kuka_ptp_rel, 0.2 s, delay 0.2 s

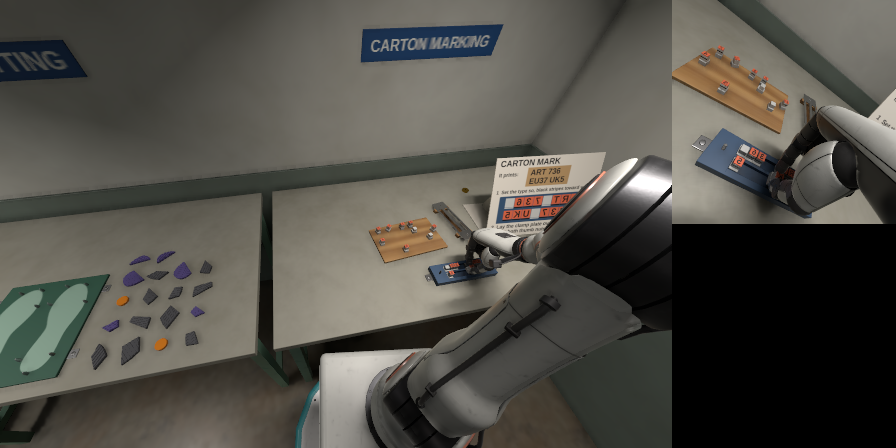R joints 55 10 126 47 42 -116, 426 -318 61, -1 -2 -100, 100 5 -1, 1, tips 22 49 176, 24 79 178, 9 64 89, -15 61 79, -31 59 72. Torso joints 463. Base. Camera 20 151 729, 67 -3 -74, -5 -100 0

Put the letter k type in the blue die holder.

PTP_REL {A1 -0.19, A2 -0.41, A3 0.55, A4 0.26, A5 -0.21, A6 -0.01}
GRIP(0.3)
